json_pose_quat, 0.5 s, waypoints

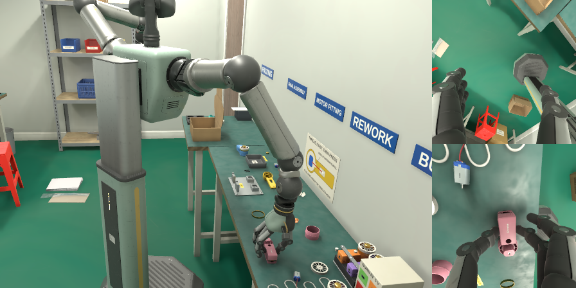R 30 -668 36, -3 10 -99, -76 64 9, 25, tips 0 -16 146, 23 48 147, 0 27 148, -23 48 147. L 313 463 376, 0 0 -100, 0 -100 0, 126, tips 0 76 145, 23 -74 147, 0 -74 147, -23 -74 147. Base. Camera -759 -1164 727, 67 65 -35, 71 -71 4
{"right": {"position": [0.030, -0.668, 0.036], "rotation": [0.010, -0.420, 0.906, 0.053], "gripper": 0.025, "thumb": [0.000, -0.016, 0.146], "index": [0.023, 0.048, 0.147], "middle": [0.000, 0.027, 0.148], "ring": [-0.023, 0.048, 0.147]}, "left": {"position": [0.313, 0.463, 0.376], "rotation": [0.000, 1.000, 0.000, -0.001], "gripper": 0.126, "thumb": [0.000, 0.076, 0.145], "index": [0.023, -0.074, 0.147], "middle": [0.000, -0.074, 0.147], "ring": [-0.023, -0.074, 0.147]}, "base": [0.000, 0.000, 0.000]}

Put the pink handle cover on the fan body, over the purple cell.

{"right": {"position": [0.031, -0.668, 0.034], "rotation": [0.010, -0.419, 0.906, 0.052], "gripper": 0.027, "index": [0.023, 0.047, 0.146], "middle": [0.000, 0.029, 0.148]}, "left": {"position": [0.313, 0.463, 0.375]}}
